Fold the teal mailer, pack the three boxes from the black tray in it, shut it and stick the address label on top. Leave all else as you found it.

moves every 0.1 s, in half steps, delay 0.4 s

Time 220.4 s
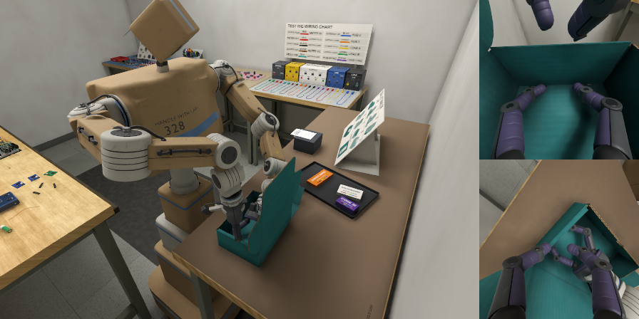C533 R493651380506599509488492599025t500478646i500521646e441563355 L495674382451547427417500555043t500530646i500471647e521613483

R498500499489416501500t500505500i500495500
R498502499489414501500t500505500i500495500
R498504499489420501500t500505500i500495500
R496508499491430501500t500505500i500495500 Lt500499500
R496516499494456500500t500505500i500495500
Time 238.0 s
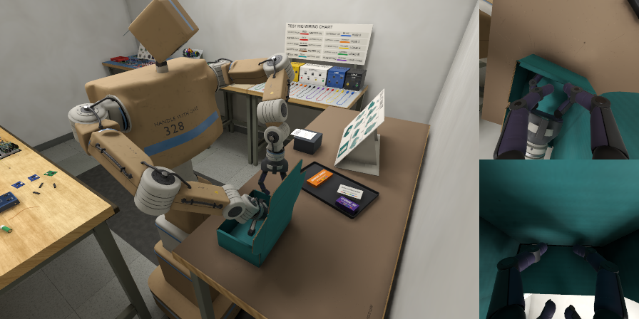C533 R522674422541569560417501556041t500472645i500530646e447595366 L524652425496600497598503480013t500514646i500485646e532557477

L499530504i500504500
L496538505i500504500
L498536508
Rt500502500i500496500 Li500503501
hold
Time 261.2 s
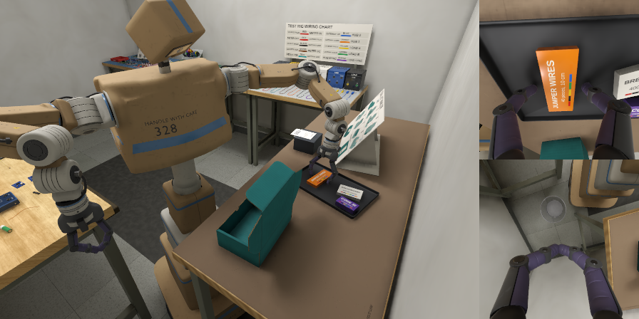C533 R402634355500600500582500557000t500494641i500504643e352548362 L582673472481597485564500423074t500545646i500455647e566574519

Ri500504502
Rt500504499i500495497
Rt500517492i500476486
Rt500526484i500465473
Rt500522487i500469477
Rt500515491i500477485 Li500498500
Rt500508496i500486492
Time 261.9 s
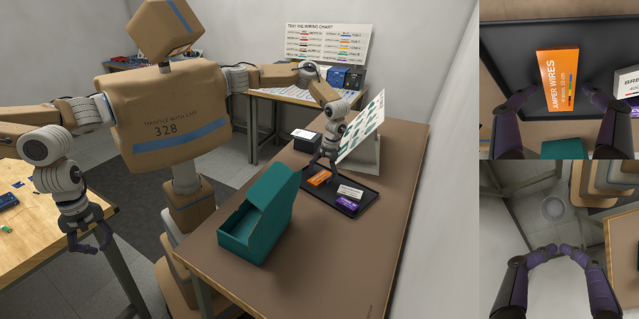C533 R402634355500600500582500557000t500490643i500507645e352548362 L582673472481597485564500423074t500545646i500455647e566574519

Rt500501499i500495498
Rt500495501i500504502
Lt500492500i500506500
Rt500497501 Lt500488500i500512500
Rt500511495i500484491 Lt500488500
Rt500523488i500469479 Lt500488500i500512500
Rt500525485i500466474 Lt500489500i500512500
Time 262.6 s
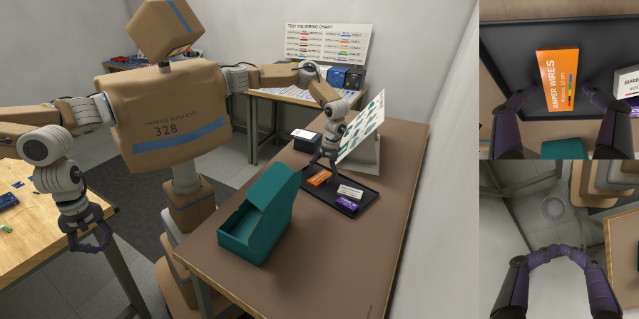C533 R402634355500600500582500557000t500491643i500506645e352548362 L582673472481597485564500423074t500545646i500455647e566574519

Rt500517490i500475483 Lt500495500i500512500
Rt500510494i500482490 Lt500499499i500505499
Rt500503498i500491496 Lt500495498i500511497
Rt500497501i500501501 Lt500490497i500515496
Rt500495501i500504502
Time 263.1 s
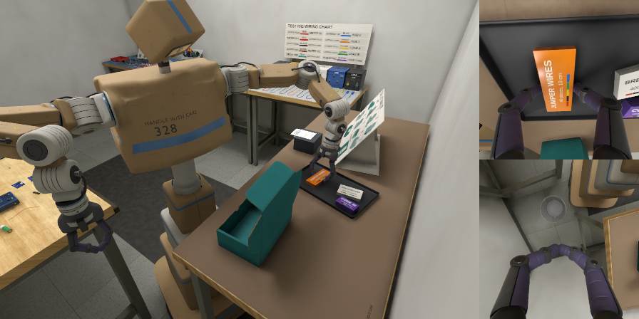C533 R402634355500600500582500557000t500494642i500504643e352548362 L582673472481597485564500423047t500529646i500466647e566574519

Rt500496501i500504502 Lt500489498i500515497
Rt500505499i500493497
Rt500518492i500476485
Rt500527484i500464472
Rt500521487i500470478 L497488501
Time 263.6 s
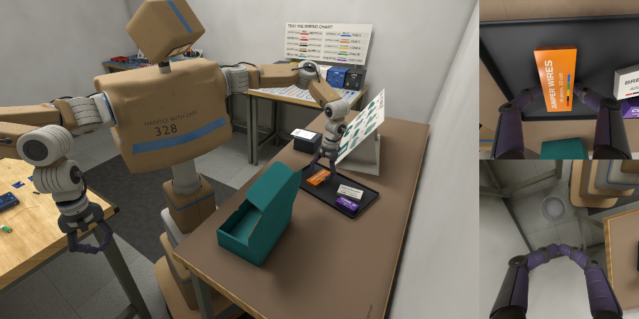C533 R402634355500600500582500557001t500490643i500507645e352548362 L582673472481597485564500423045t500529646i500468646e566574519

Rt500514492i500478486 L497448501500498500500
Rt500507496i500486493 L492412499502494501500
Rt500501499i500496498 L478410495504478499500
Rt500495502i500504502 L463436492509462499500
L456462488511450499500
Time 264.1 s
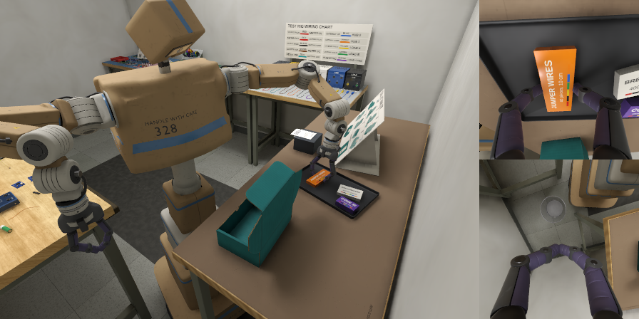C533 R403634355500600500582500557000t500494642i500504643e352549362 L582672472481597485564500423045t500529646i500468646e566573521

Rt500497501 L452478487513446500500
Rt500511494i500484491 L452490487513444500500
Rt500523487i500469478 L449494488513444498500
Rt500525485i500466474 L449494488513444498500
Rt500517490i500475483 L450494486513444500500
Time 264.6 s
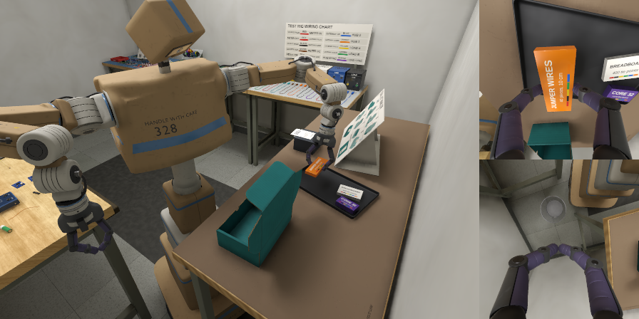C533 R402634355500600500582500557001t500489644i500508645e352548362 L575656470487598486583503444045t500529646i500468646e564569527

Rt500510494i500483490 L450494484513442500500
Rt500504498i500492496 L450494484513442500500e511486453
Rt500497501i500501501 L447494481511442499500e510484449
Rt500495502i500504503 L445492476509442499500e507480437
Rt500496501i500504502 L444490472509442499500e505476426
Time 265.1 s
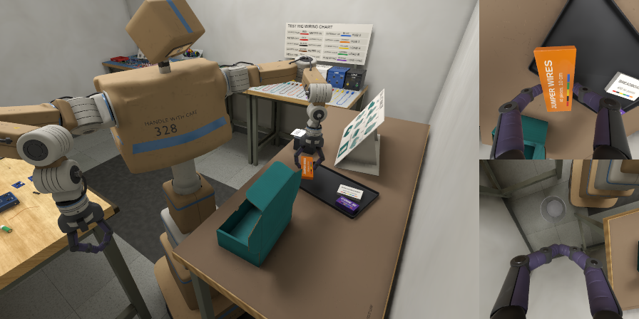C533 R402634355500600500582500557000t500494642i500504643e352548361 L564655468494599492599505486045t500529646i500468646e565569523

Rt500505498i500493497 L441486462507440498500e500474414
Rt500518491i500475484 L434486450505442497500e495470402
Rt500527484i500464472 L430482436501446496500e486470391
Rt500521488i500470478 L428478423495450494500e475472385
Rt500514492i500478486 L427478418492456493500e466476389
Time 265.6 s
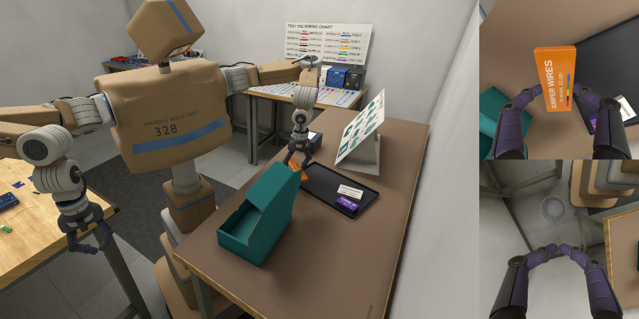C533 R402634355500600500582500557001t500489643i500508646e352548362 L551653462498600499593502536045t500529646i500468646e567564509

Rt500507496i500486493 L429478413490464493500e452466386
Rt500501499i500496498 L430482409492472493500e438468384
Rt500495502i500504502 L434488410492480493500e431484392
L434494410492488491500e430496402
Rt500497501 L435496408490494491500e420498408
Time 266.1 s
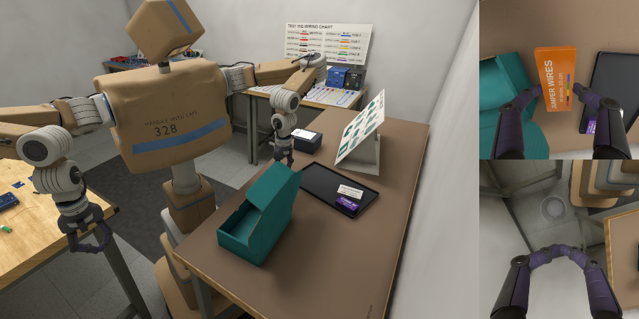C533 R402634355500600500582500557000t500494642i500504643e352549362 L534650445503600499568499574045t500529646i500468646e563557482

Rt500511494i500484491 L435498406490500491500e406490414
Rt500523487i500468478 L437500407490502491500e402488425
Rt500525485i500466474 L443500415492500491500e410502438
Rt500517490i500475483 L466498449494500494500
Rt500510494i500483490 L490498484
